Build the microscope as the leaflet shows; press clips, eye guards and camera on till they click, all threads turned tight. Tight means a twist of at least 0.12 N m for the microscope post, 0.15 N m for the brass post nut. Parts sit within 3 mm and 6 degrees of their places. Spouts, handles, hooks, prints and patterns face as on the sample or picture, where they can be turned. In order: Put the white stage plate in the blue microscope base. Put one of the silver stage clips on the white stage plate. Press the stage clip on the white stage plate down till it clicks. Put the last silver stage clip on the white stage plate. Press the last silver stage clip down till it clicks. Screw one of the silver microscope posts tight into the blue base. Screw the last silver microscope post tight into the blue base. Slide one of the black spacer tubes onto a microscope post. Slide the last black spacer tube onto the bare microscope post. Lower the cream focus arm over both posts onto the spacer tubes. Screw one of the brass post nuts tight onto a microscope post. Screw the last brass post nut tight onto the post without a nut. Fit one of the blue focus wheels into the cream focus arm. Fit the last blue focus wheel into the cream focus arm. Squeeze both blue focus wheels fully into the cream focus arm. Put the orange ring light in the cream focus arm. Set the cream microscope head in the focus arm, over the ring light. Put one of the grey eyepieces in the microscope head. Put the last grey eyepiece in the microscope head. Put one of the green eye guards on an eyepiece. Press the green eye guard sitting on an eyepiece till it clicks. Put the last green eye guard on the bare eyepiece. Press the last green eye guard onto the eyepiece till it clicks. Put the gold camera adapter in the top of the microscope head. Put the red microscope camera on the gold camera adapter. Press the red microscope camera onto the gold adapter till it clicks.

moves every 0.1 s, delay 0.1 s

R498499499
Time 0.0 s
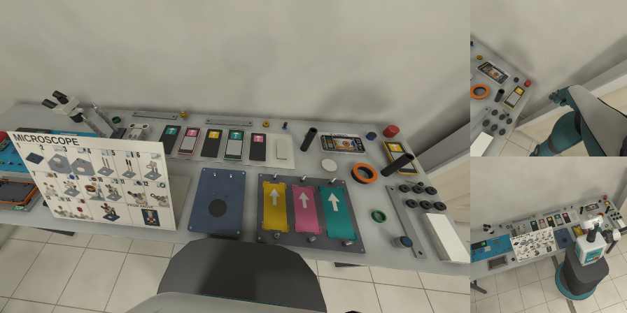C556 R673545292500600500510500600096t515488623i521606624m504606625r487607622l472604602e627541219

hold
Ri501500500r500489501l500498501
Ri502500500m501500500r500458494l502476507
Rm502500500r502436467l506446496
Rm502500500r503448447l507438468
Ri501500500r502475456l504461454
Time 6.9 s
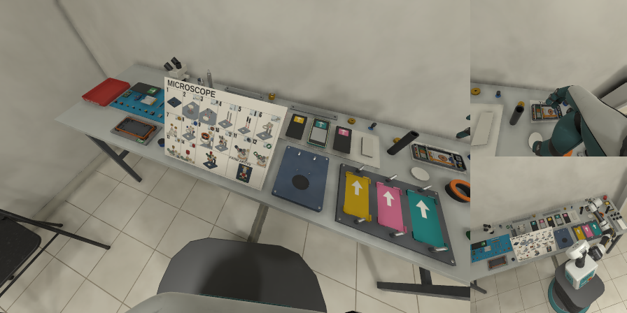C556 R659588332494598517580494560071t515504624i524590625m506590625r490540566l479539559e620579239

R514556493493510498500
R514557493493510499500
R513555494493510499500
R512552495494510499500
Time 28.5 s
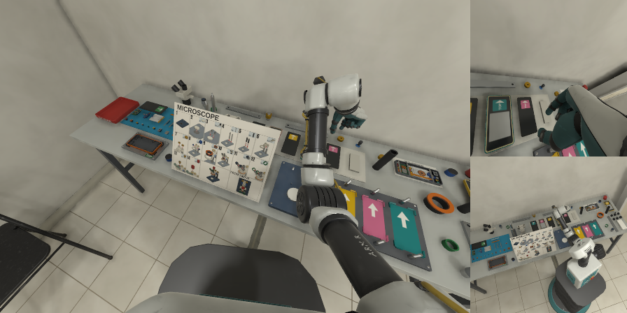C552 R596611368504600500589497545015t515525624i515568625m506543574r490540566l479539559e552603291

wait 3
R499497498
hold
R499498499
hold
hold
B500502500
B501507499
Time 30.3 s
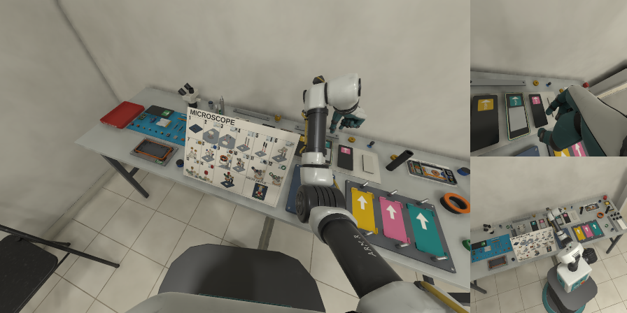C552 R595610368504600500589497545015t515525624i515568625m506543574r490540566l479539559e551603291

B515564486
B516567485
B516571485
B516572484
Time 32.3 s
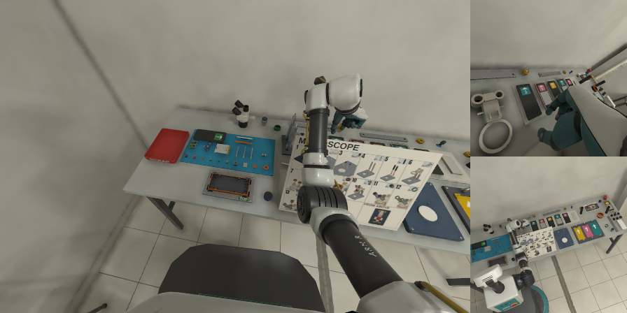C552 R596610368504600500589496545015t515525624i515568625m506543574r490540566l479539559e553603290

hold
hold
hold
hold
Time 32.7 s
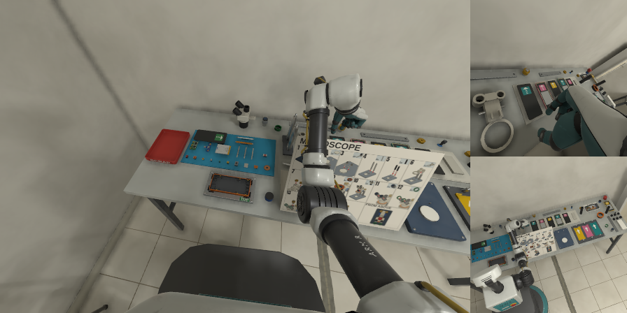C552 R596611368504600500589497545015t515525624i515568625m506543574r490540566l479539559e552603291

hold
hold
hold
hold
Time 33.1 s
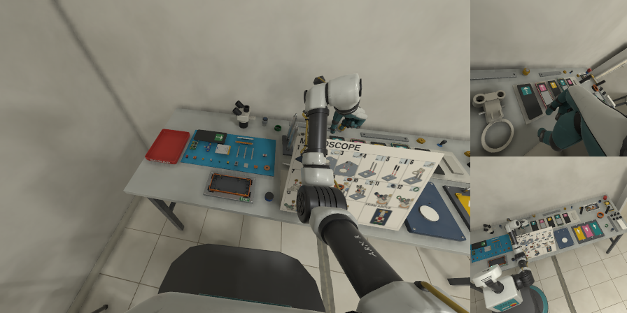C552 R596610368504600500589497545015t515525624i515568625m506543574r490540566l479539559e552603291

R492496498500505500500
R484493496500511500500
R476491495501516500500
R474490494501519501500
R472492494501520501500
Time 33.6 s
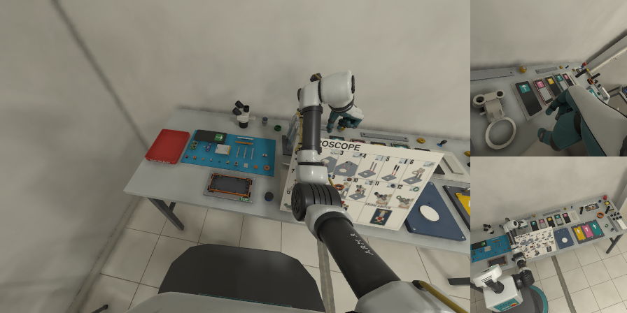C552 R590609367504600500595497532015t515525624i515568625m506543574r490540566l479539559e546601293

R472497494500521501500
R472514495500520501500
R473531495500519501500
R476545495500517501500
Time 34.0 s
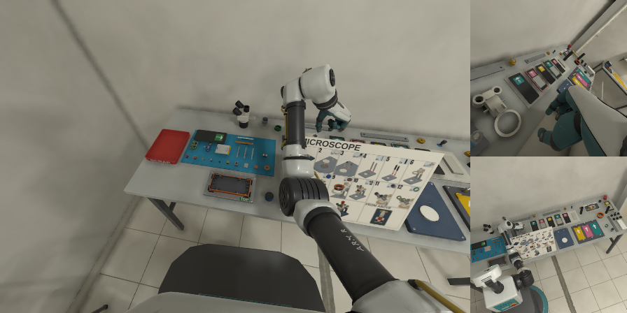C552 R580611365502600500600498505015t515525624i515568625m506543574r490540566l479539559e538599294

R477551495500515501500
R479553496501514501500
R479553496501514500500
R480550496501513500500
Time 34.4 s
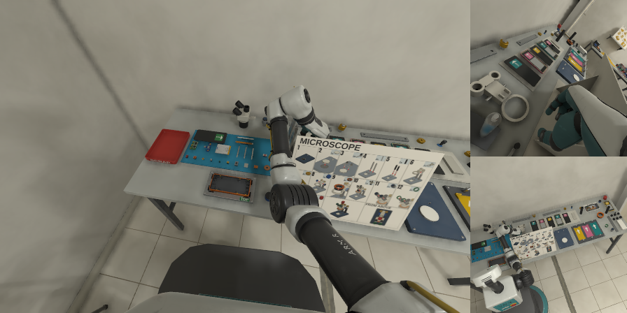C552 R571630364501600500599499485015t515525624i515568625m506543574r490540566l479539559e534603290

R482544497500512501500
R486534497500509501500
R490524498501507500500
R494512498501503500500
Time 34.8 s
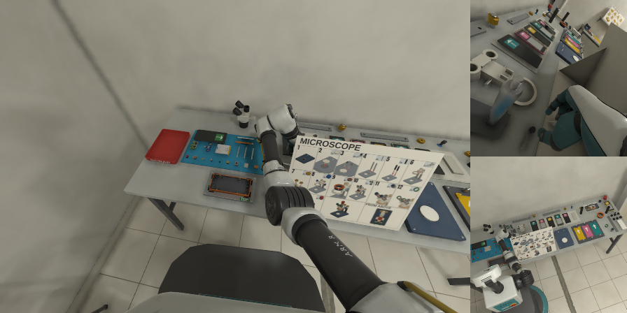C552 R565647363501600500596499470015t515525624i515568625m506543574r490540566l479539559e532602290

hold
hold
hold
R499505500
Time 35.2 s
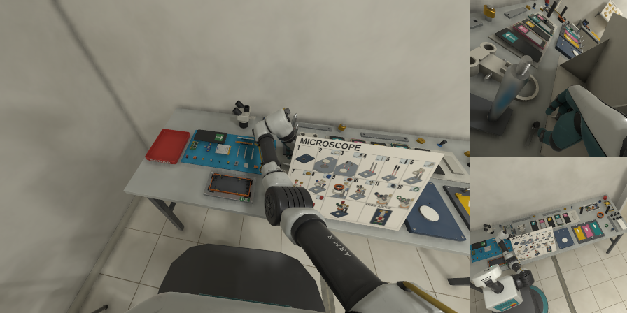C552 R564649362500600500595500469015t515525624i515568625m506543574r490540566l479539559e532602290

R499511500
R499516499
R499515499
R499515499500500501500
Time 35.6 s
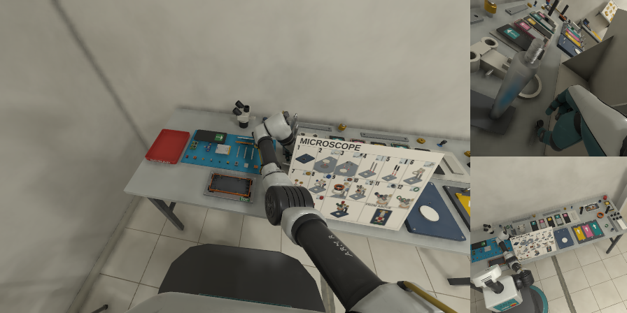C552 R564655362500600500595500469015t515525624i515568625m506543574r490540566l479539559e532602290

R499512499
hold
R499501499
hold
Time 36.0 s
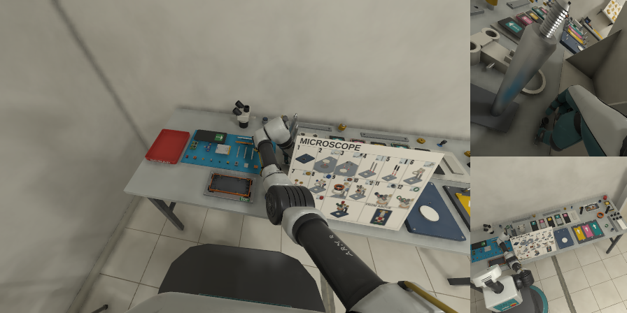C552 R564659363499600500595501469015t515525624i515568625m506543574r490540566l479539559e533602290

hold
Rt500504500i500495500
hold
Rt500504500i500495500
Rt500504500i501495500
Ri501495500
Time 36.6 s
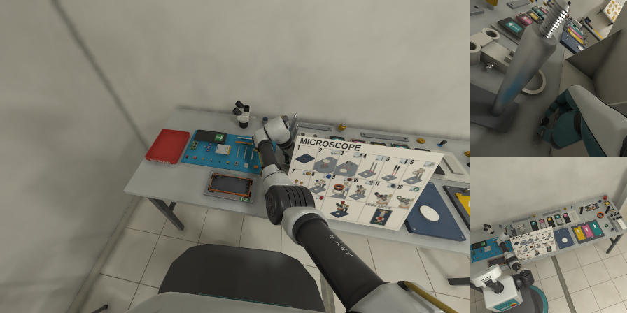C552 R564658363499600500595501469008t515530624i515563626m506543574r490540566l479539559e533602290

Rt500503500i501495500
Rt499503500i500495500
Rt499504500i500495500
Rt500502499i500496498
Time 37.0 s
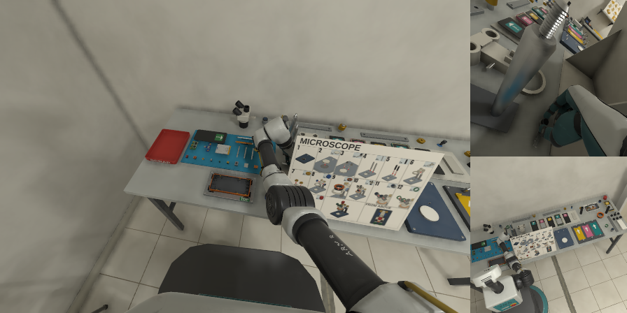C552 R564658363499600500595501469004t515532624i516559626m506543574r490540566l479539559e533602290

R499499499t501507498i501493497m500500497r500500497l500500498
hold
Rt501509498i501493498m500500497r500500497l501500497
Rm500500497r500500497
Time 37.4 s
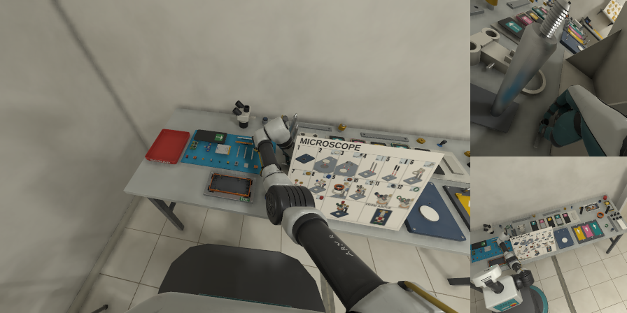C552 R564659363499600500595501469003t515533624i516557625m506543572r490540563l479539557e533602291

Ri501492498m500500497r500500497l501501497
Rm500500497r500500497
R499497499m500500497r500500497l500500498
R499492499m500500497l500500498
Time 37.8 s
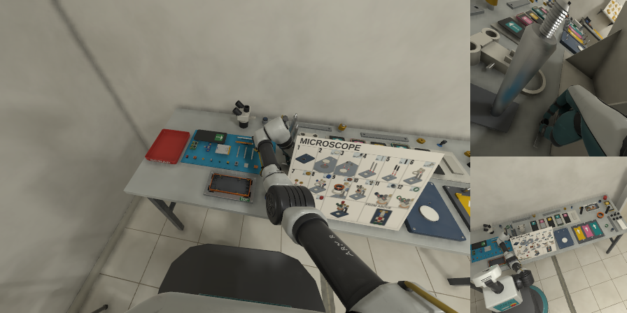C552 R564658363499600500595501469002t515533624i516557626m507544568r490540560l479540554e533602291

R499485499m500500497r500501497l500500498
R500472499
R501461499500498500500m500500497l500501498
R506450500500494499500
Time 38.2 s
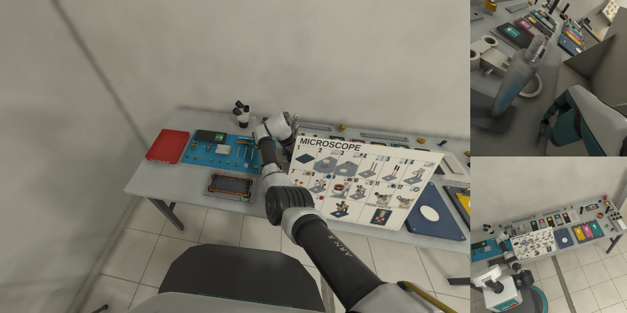C552 R564650362499600500595501469003t515533624i516557626m507544565r491541557l479540552e532603290

R511445500500490499500m500501498r499501499
R516441500500487500500
R517441499500486500500
R518439500500485500500r500502499l500501500
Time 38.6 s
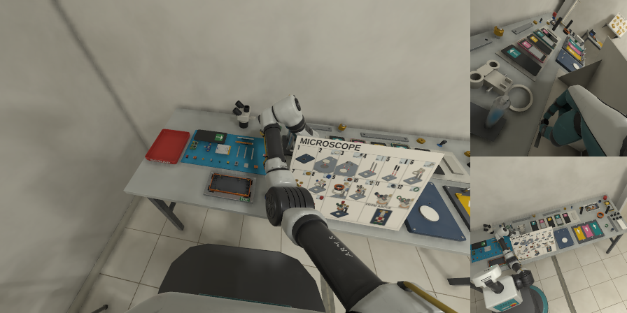C552 R570629363499600500599501484003t515533624i516557626m507545563r490542556l478541551e534602290

R518440500500484499500
R519441500500484500500
R520445500499483500500
R522462500500481500500
